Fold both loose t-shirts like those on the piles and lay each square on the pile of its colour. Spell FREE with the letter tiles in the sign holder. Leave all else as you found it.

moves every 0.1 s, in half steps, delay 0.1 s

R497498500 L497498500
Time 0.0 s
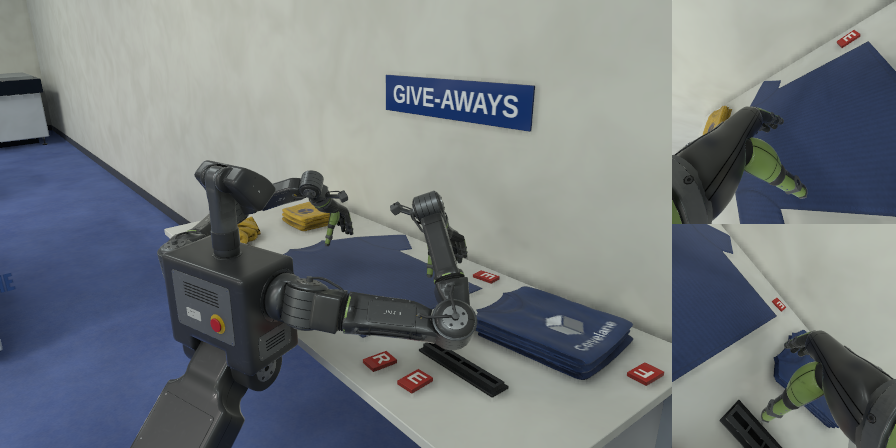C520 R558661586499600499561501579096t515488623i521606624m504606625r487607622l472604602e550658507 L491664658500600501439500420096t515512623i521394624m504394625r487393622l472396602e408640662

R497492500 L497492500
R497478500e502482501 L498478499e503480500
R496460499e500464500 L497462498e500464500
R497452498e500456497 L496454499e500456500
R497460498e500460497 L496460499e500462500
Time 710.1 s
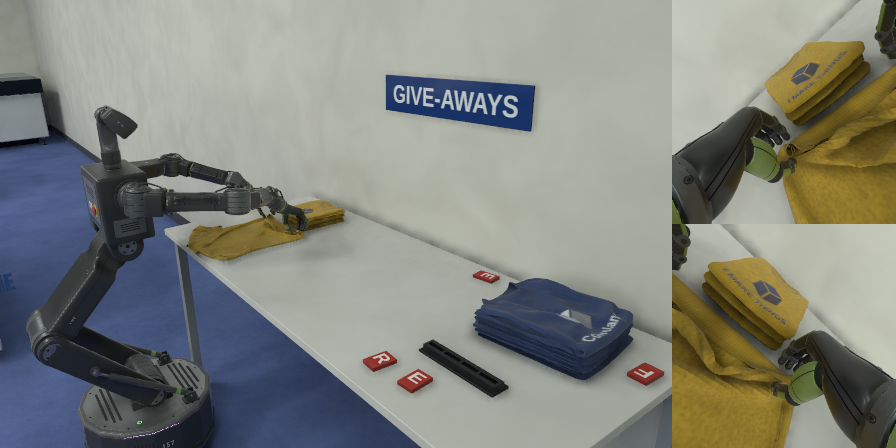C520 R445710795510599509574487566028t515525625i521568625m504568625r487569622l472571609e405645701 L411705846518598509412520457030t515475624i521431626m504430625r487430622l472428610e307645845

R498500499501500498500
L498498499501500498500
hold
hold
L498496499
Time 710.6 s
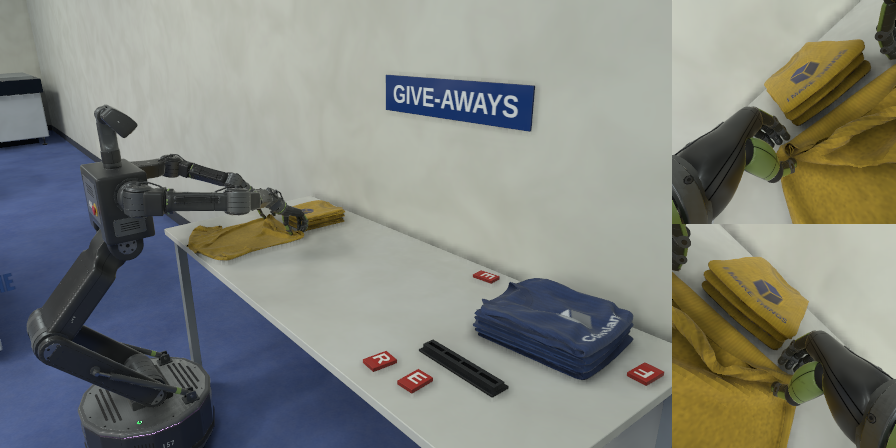C520 R445710795510599509574486566028t515525625i521568625m504568625r487569622l472571609e405646701 L412706846519598509412521457030t515475624i521431626m504430625r487430622l472428610e307646844

hold
hold
L500496500
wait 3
R497496498506500492500
R494496495513500485500 L497496498501500498500
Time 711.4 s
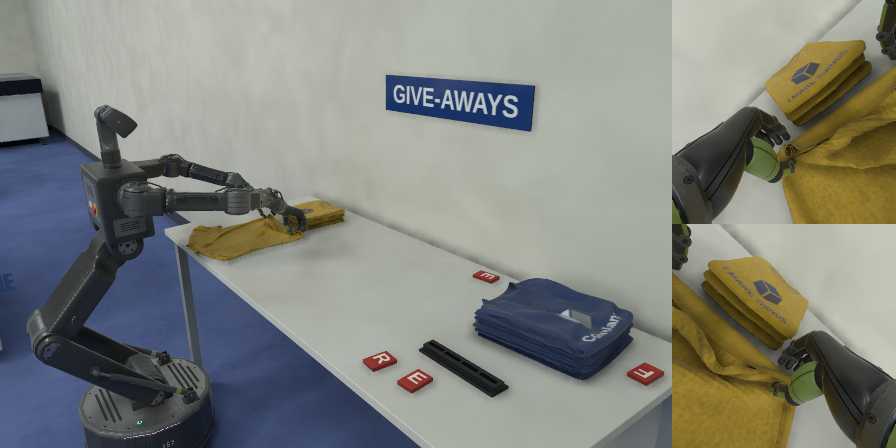C520 R445710795511599510574485566028t515525625i521568625m504568625r487569622l472571609e405645701 L412706846519598509412521457030t515475624i521431626m504430625r487430622l472428610e307646844

R493496492516500482500 L497496498502500497500
R495494494517502480500
R495494494517502480500 L497496500501500496500
R494496495515500483500t500502500m500499500r500496500l500495500 L497496500i500502499r500502500l500502500
R495498496511500488500t501507499i500497500m500498500r500494500l500494500e499516487 L496498499t500495499i500505499m500501500
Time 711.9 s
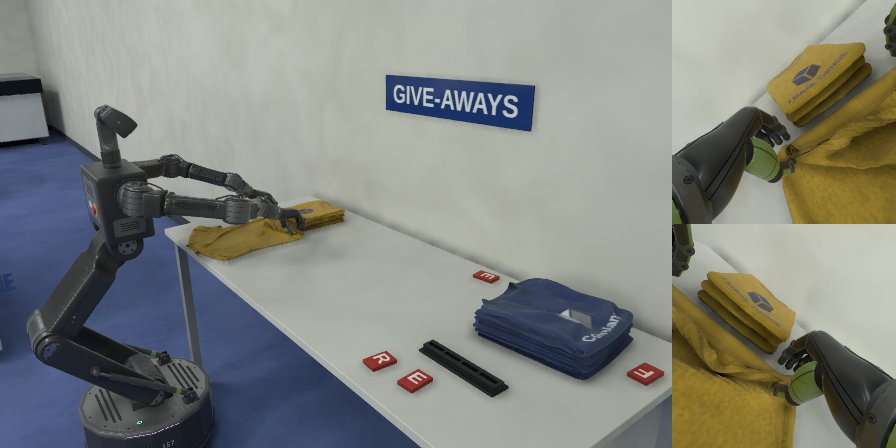C520 R444709794528593524570463562028t515525625i521568625m504568625r487569622l472571609e405652694 L412705846522597510413524458030t515475624i521431626m504430625r487430622l472428610e306647845

R495500496506500495500t500504500i500496500m500496500r500497500l500497500 Lt500497500i500503500m500504500r500504500l500503500
R495500496502500497500t500509498i500495499m500497499r500497500l500497500 L497498498t501490498i500505499m500502499
R497496498502500497500t500501500i500496500m500496500r500499500l500499500 Lt500498501i500502500m500504500r500504500l500504500
R495500496t501509497i500494499m500497499r500496500l500496500 L497498498t500495499i500504499m500502500
R496500495501500498500t502520493i500489497m500494498r500496500l500496500 Lt502482494i500511497m500506499r500505500l500505500
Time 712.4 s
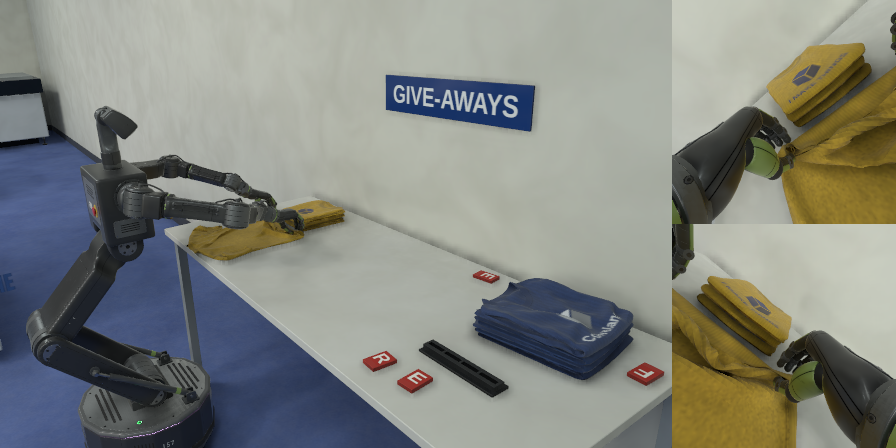C520 R444709794532590528567457560015t515533624i521562625m504563625r487563622l472565609e405654691 L411705846522597510413524458018t515468624i521437625m504434625r487435622l472433610e306647845

Rt504532485i499483493m500491496r500496500l500496500 Lt500500501i500500501m500502500
R500500500500500500500t504528485i499484493m501491497r500497500l500497500 L497500500499500502500t501489497i500505499m500503499r500504500l500504500
R500500503499500502500i499484493m501492497r500497500 Lt503477488i499513494m501508497r500503500l500503500
Rt504524485i499481492m500493498l500498500 L498498499500500503500t505465479i499521491m501512496r500503500l500503499
R500496500499500502500t504526484i499480491m500492497r500497500l500497500 Lr500503500l500503499
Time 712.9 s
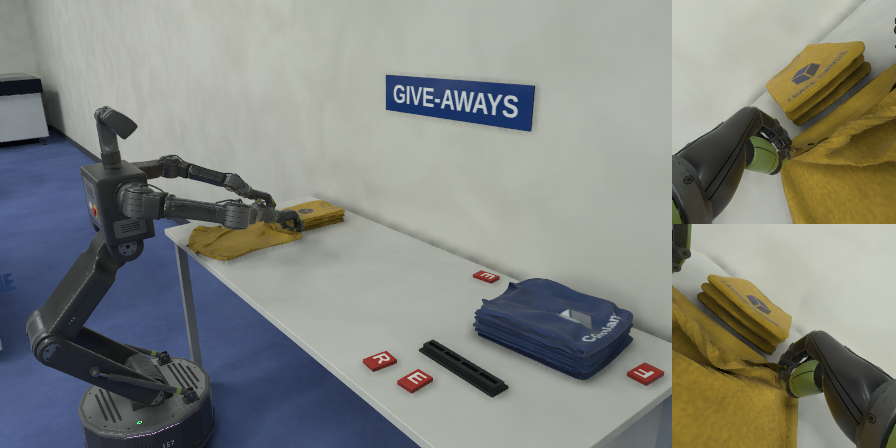C520 R444710794532590528568457560000t516548619i520558624m504556623r487557622l472559609e405655691 L411706846521597510412523458000t516452619i521442624m504442622r487441622l472439610e306647845

R500498500498500503500t505526484i501479491 L498498499499500502500t505475484i500521490
Rt505527483i501477490m501492497r500498500l501498500 Lt506475484i501522490m500508497r500503500l500502500
R499498502t503525484m501493497r500497499l501498500 L498498499499500502500t506474484m500509497l501502500
Ri494478490m501492497l500498500 Li500523489r500503500l501503500
R500496500i498476489r500498500l500498500 Lt505475483i498523489m501509496
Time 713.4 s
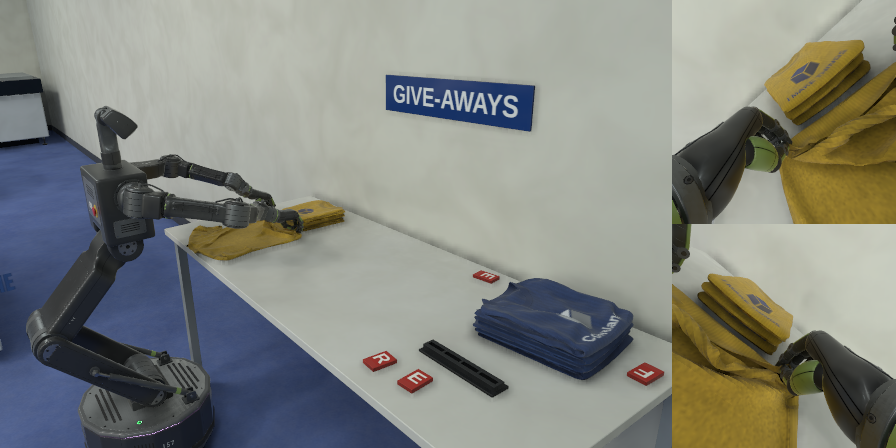C520 R444710794531591527568459561000t515554618i522557625m504554623r487553622l473556609e405654692 L411706846519598509412521457000t516448618i521443624m504445623r487445622l472443609e307647845

Rt506524484l500498500 Lt505475483i498524489m501509496r500502500l500502500
Rt505525483m501491496r500499500
R498498499i498475488 Li497524489
Rt506525483m501490496r500499500l500499500 Lt505474483m501509496r500501500l500501500
Li498525488
Lm501510496l500501500
Lt505473482r500501500l500501500
Ri498474488 Li497526488
Lm500511494r500501500l500501500
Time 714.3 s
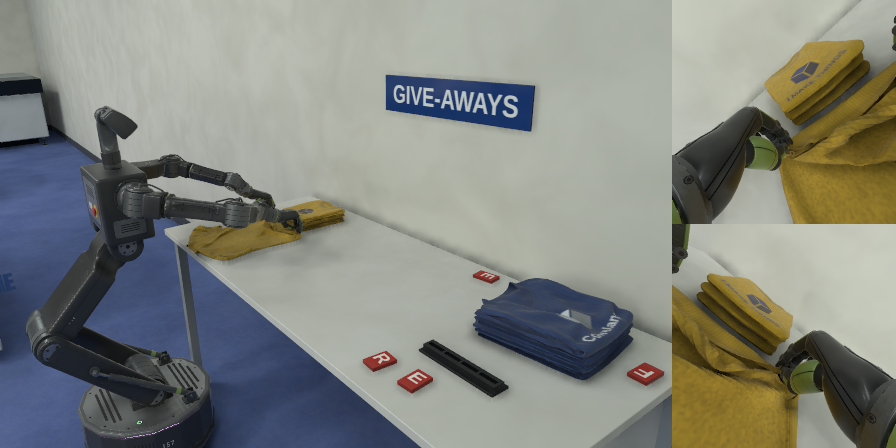C520 R444710794531591527568459561000t515553618i522557625m504554624r487551622l472553609e405654692 L411706846519598509412521457000t516447619i522443625m504445624r487449622l472447609e307647845

Rt506526482r500499500 Lt505473481i497526487
Rm501489495l500499500 Lt505472481i497527487r500501500l500501500
Lm502511495
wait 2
R500490500498500503500 L497492500i497527486r500501499l500501500
R500480500496500505500 L498484503
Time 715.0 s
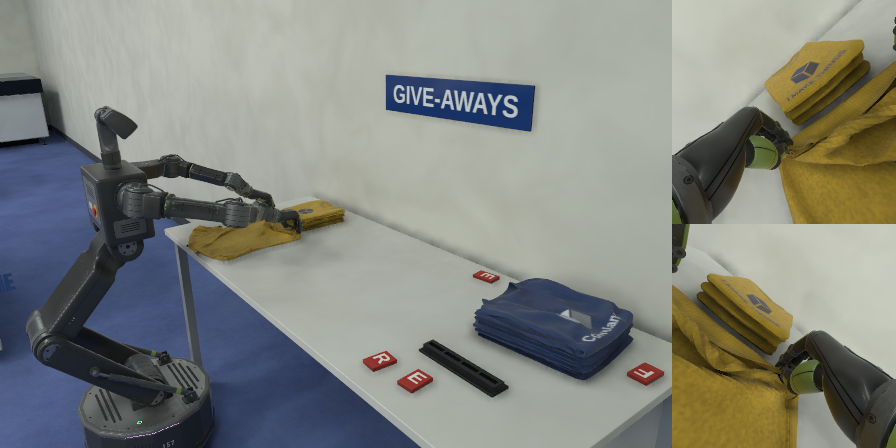C520 R444710794531591527568459561000t515553618i522557625m504553624r487550622l472552609e405654692 L411706846519598509412521457000t516447619i522444626m503446625r487450622l472448609e307647845

R502472501496500505500 L496478505
R503472500494500505500 L496476505e499482502
R504470501494500505500 L498474506
R503468502496498505500 L498470506
R502468501496498505500 L495472506
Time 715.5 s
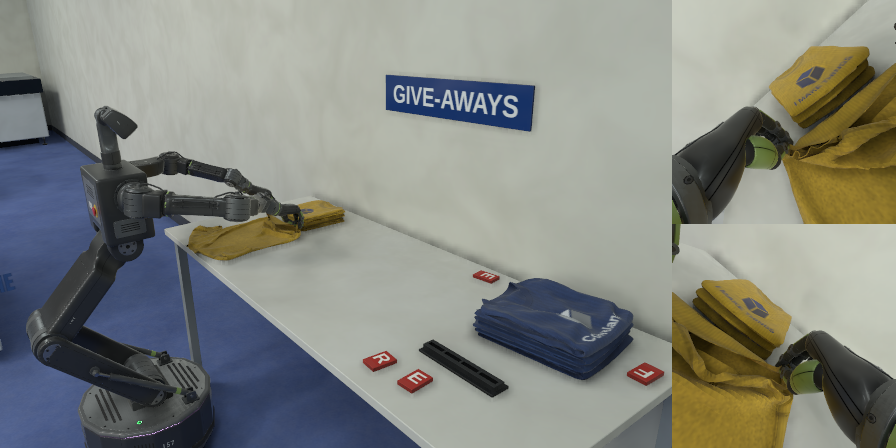C520 R445704794526594523570465562000t515553618i522557625m504553624r487550622l472552609e405648693 L411701847519598509412521457000t516447619i522444626m503446625r487451621l472449609e306643846

R501466498495500504500 L495470504
R498466496495500504500 L493470502
R498464496496500505500e502470504 L493468502e499496502
R495462494496500505500t506527482 L489466502
R492460494495500504500e500486500 L486466499e492476504
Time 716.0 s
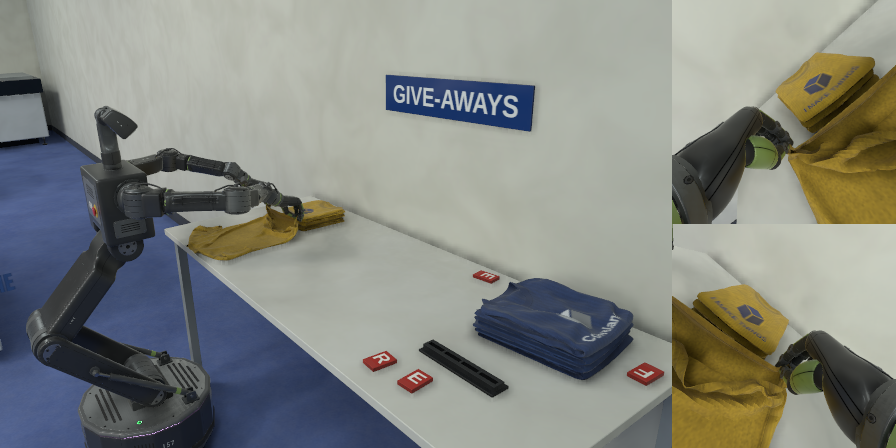C520 R446696794522596520571471564000t515553618i522557625m504553624r487550622l472552609e406641693 L410694849519598509412521457000t516447619i522444626m503446625r487451621l472449609e304640847

R490460493495500504500e500474500 L486464499e496480502
R489462492496500505500 L486464499e489478505
R492464491496500505500 L484470498
R492466491496500505500 L486468495
R493472492496500505500 L488478496
